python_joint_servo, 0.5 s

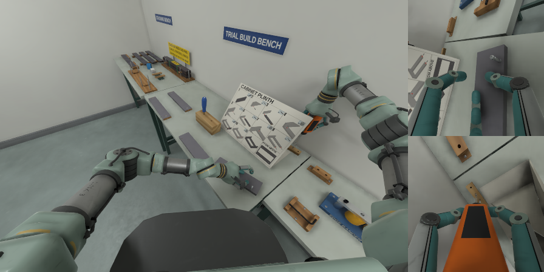R joints 83 51 -71 47 -143 118 75, 574 -544 177, 2 -3 -100, 51 86 -1, 36, tips 0 -29 145, 26 14 145, -16 10 145. L joints 64 8 -102 96 -149 29 -100, 407 -225 39, 12 -82 -56, -90 16 -42, 40, tips 0 27 146, 25 -14 146, -24 -14 147. Torso joints 444. Base. Camera 106 -7 621, 70 -5 -71, -7 -100 0
right.servo_j([1.454, 0.885, -1.242, 0.814, -2.503, 2.051, 1.316])
right.gripper.move(0.036)
right.move_thumb(0.000, -0.029, 0.145)
right.move_index(0.026, 0.014, 0.145)
right.move_middle(-0.016, 0.010, 0.145)
left.servo_j([1.114, 0.146, -1.776, 1.678, -2.593, 0.503, -1.742])
left.gripper.move(0.040)
left.move_thumb(0.000, 0.027, 0.146)
left.move_index(0.025, -0.014, 0.146)
left.move_middle(-0.024, -0.014, 0.147)
torso.move(0.444)
base.move(0.000, 0.000, 0.000)

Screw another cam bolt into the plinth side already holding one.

right.servo_j([1.432, 0.890, -1.234, 0.828, -2.499, 2.030, 1.327])
right.gripper.move(0.021)
right.move_thumb(0.000, 0.003, 0.128)
right.move_index(-0.012, -0.011, 0.117)
right.move_middle(0.020, -0.009, 0.113)
left.servo_j([1.104, 0.140, -1.784, 1.660, -2.593, 0.500, -1.745])
left.gripper.move(0.048)
left.move_thumb(0.000, 0.036, 0.149)
left.move_middle(-0.030, -0.010, 0.147)
